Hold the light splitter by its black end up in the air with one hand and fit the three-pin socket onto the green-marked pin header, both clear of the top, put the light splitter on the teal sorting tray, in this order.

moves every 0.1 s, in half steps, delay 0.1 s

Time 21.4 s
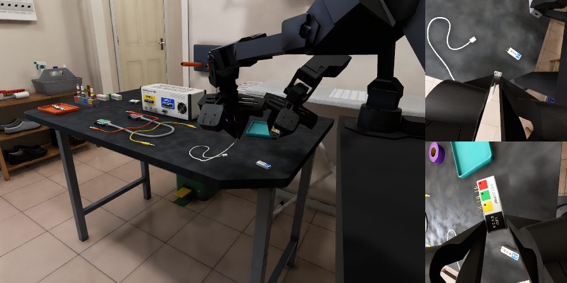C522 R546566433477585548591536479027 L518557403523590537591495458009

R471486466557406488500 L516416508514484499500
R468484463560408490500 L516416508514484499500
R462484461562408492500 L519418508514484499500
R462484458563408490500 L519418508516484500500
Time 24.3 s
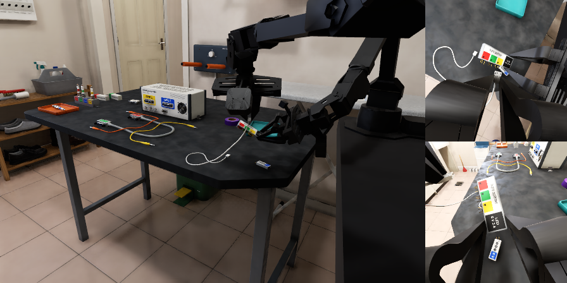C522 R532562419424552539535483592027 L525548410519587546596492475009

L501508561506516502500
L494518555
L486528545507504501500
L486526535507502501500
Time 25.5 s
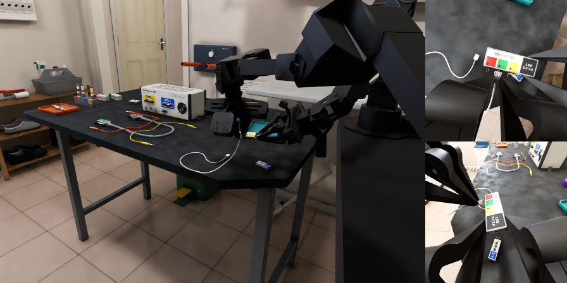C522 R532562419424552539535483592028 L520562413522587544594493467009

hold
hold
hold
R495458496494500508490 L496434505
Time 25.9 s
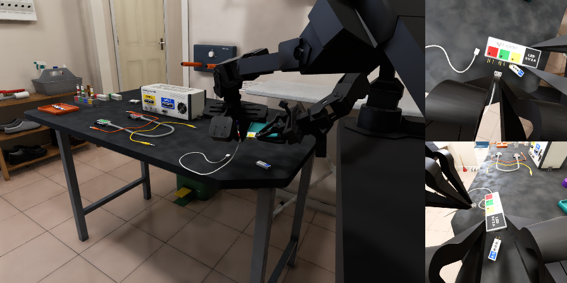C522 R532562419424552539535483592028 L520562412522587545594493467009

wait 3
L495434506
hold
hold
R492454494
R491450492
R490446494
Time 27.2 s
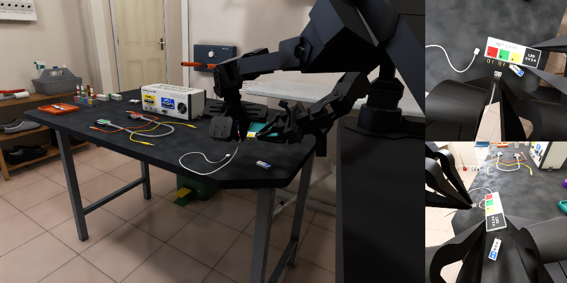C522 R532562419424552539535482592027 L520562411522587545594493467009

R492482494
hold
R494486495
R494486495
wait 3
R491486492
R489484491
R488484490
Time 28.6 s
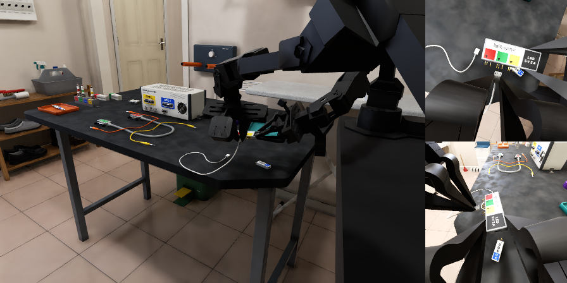C522 R531561417424552539535482592027 L520562411522587545594493467009

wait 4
R492488494
R494488492
R492490491
hold
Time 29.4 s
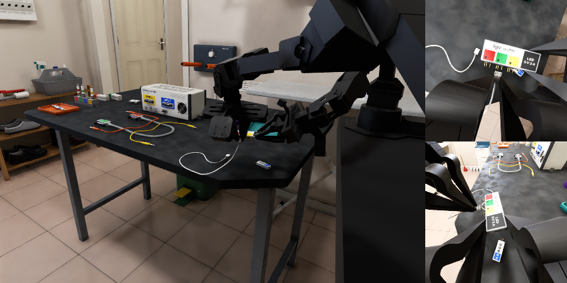C522 R531561417424552539535482592027 L520562411522587545594493467009

R494488492
hold
hold
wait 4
R495486491
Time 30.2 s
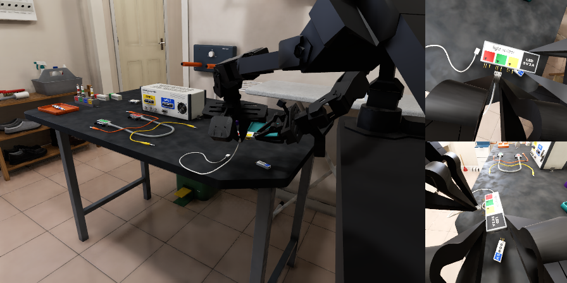C522 R531561417424552539535482592027 L520562411522587545594493467009

hold
R495486488
hold
R495486491497498503500
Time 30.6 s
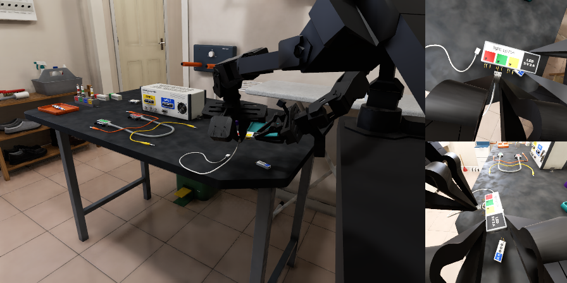C522 R530561417424552539535482592027 L520562411522587545594493467009

R495486491
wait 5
R496484486 L501434508513500503500
R495482481 L503432513
R495482475496496505500 L507428514514500502500
R496480468498494506500 L510424516516502503500
R495480462498492506500 L513422519517502501500
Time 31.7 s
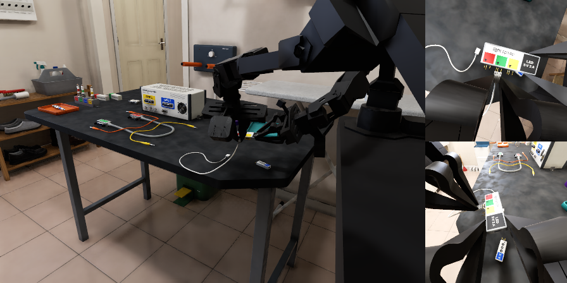C522 R530561416424552539536483592027 L520562411522587545594493467009

R496478455498490506500 L517418520
R497478451498488506500 L520416522
R498476449498486506500 L525412523520502501500
R500476448 L526412525
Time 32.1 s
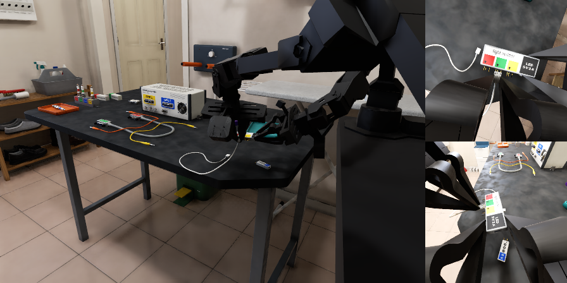C522 R530561415424552539536483592027 L519562411522587545594493468009

R500476450 L528412526
R500476450
R500476450499484504500
L529412524520504501500
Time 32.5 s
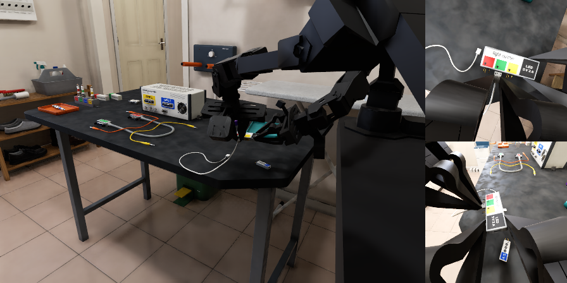C522 R530561415424552539536483592027 L519562411522587545594493467009

hold
hold
R500476466498490506500 L519426518516502500500
R497474479496494505500 L508440512512500502500
R496472492496498505500 L498454506509500502500
R493472502495502506500 L490464499506498502500
R493470505 L488466498
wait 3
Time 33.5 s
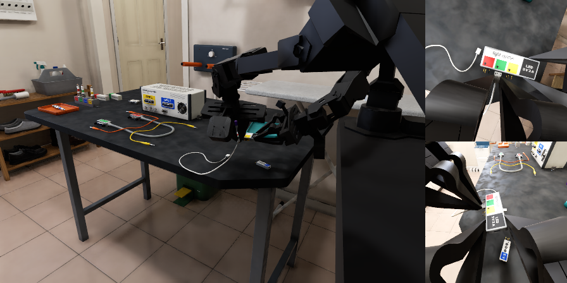C522 R530561414424552539536484592027 L519562411522586545594493467009

L487464500506498502510
hold
hold
L494464501506500502500
hold
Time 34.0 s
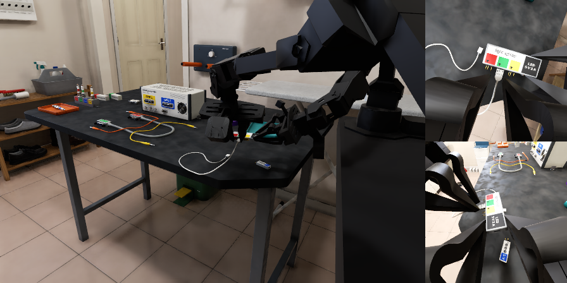C522 R529561415424552539537484592027 L518562411522587545594493468019

hold
R494460501495502506500 L492430491507500504500
R495454503494504508500 L490400478510500503500
R500452521488518508500 L490370455
R508450546481538510500 L493350437
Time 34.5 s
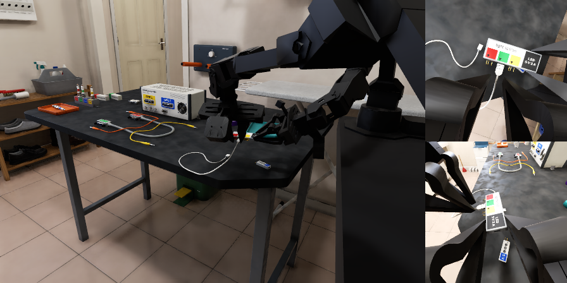C522 R530561415425552540537484591027 L518561408522587544594492468019

R519452581474562509500 L504358417513500503500
R527452606470578511500 L511376405513500503500
R532452621468590510500 L516396409
R535454626467594509500 L514412423
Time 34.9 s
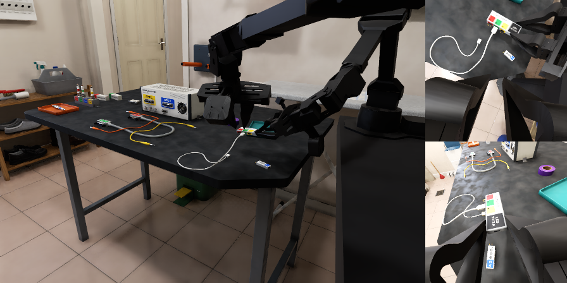C522 R534562428440556557565492576027 L518547396522586545594493467019

R537456630467596509500 L511428449
R537458630465596510500
R539460629465596510500
R538464626468596510500
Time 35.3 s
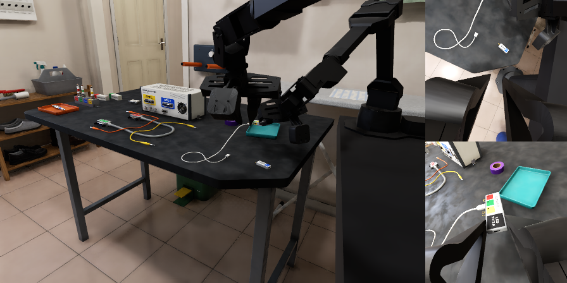C522 R541562449474565571594501534027 L520543388522586546594493467019

R538468626468596510500
R538476623470594508500
R537492615474588507500
R532508599479576503500
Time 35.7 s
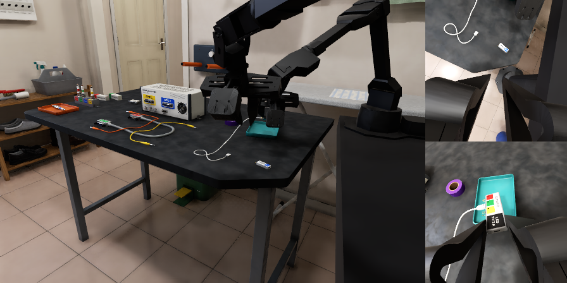C522 R548563468510575566599502483027 L520543388522586546594493467019

R524508577482560503500
R516504555487544503500
R509498533
R502494517
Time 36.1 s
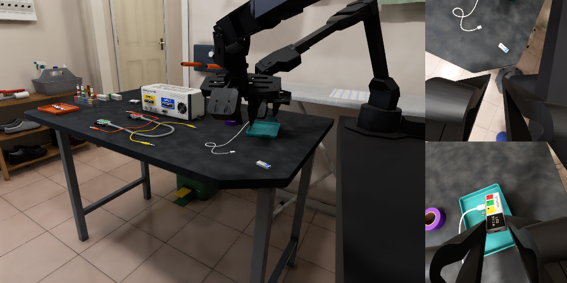C522 R553566480529580552588499453027 L520543388522586546594493467019

hold
hold
hold
R496492502500502503509
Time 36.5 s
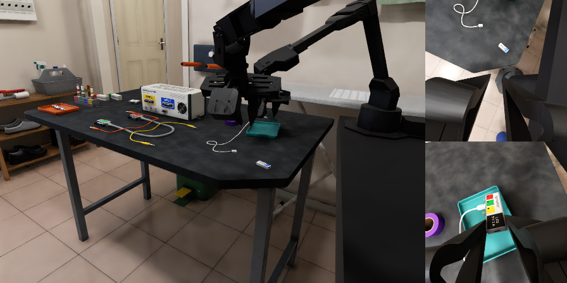C522 R553566481530581551587499451027 L520543388522586546594493467019

hold
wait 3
R496506505500498503500
R495522506502492504500
R494540508502490504500
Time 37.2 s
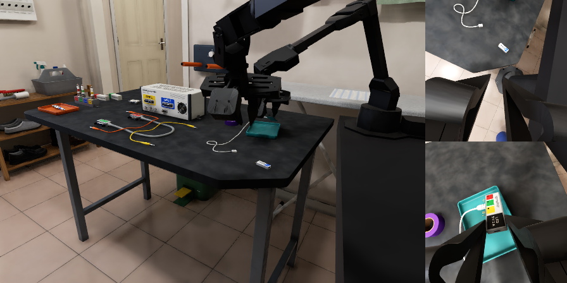C522 R553566481530581551587499450028 L520543388522586546594493467019

R493552505503490503500
R488558498503492503500
R485558493502494504500
R486550491
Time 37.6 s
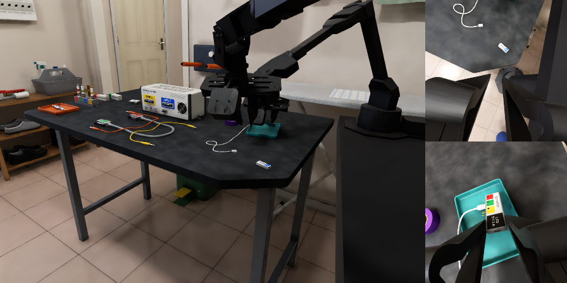C522 R552574482526580553589501455028 L520543388522586546594493467019

R491540492500498503509
R494526495
hold
hold
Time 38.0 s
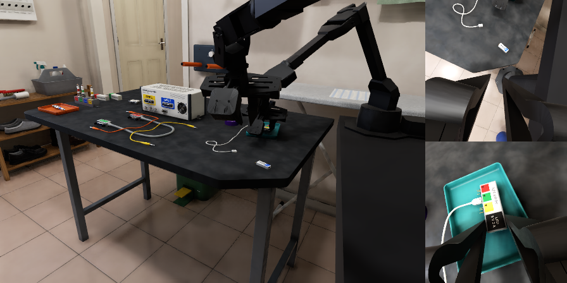C522 R551580481526581553589501455028 L520543388522586546594493467019

hold
hold
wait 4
R494498498500498503512
R494496498
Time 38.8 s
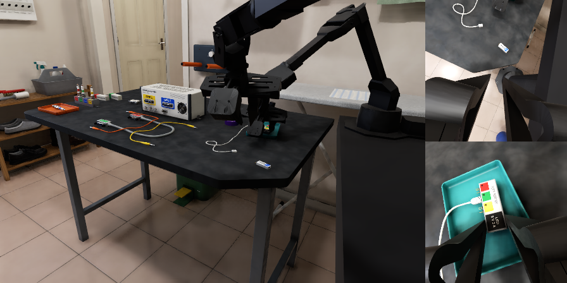C522 R551581481526581553589501455040 L520543388522586546594493467019

hold
R496494499
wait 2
R490462497498500506500
R485432493497502510500
R486404488
R484382484
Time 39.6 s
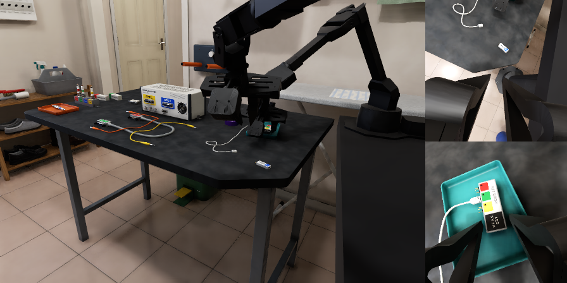C522 R552581481526580553590500455040 L520543388522586546594493467019

R493376481
R501378477
R502390478
R500404482
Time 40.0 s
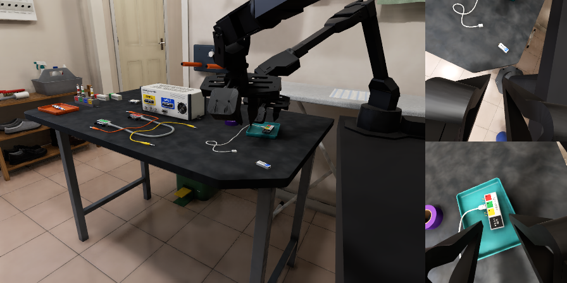C522 R552568479526581553589501454040 L520543388522586546594493467019

R497426487
hold
hold
hold
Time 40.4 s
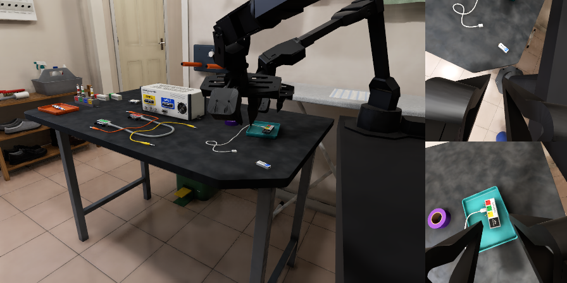C522 R553560477526581553589501454040 L520543388522586546594493467019

hold
hold
hold
hold
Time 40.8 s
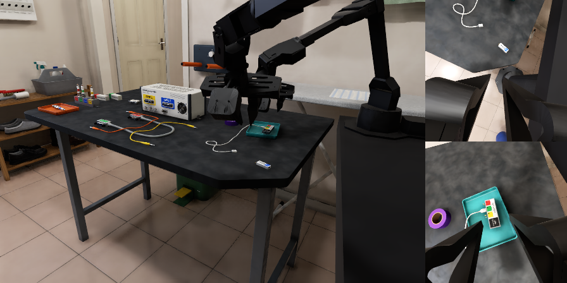C522 R553560477526581553589501454040 L520543388522586546594493467019

hold
hold
hold
hold
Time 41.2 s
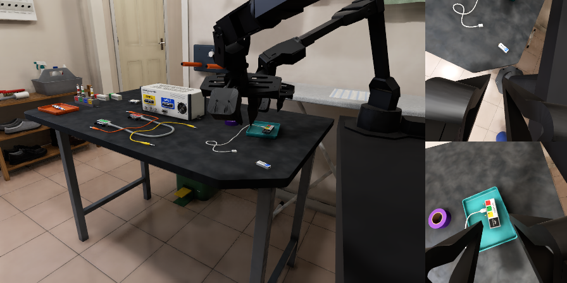C522 R553560477526581553589501454040 L520543388522586546594493467019

hold
hold
hold
hold
hold
hold
hold
hold
hold
R491466495
done
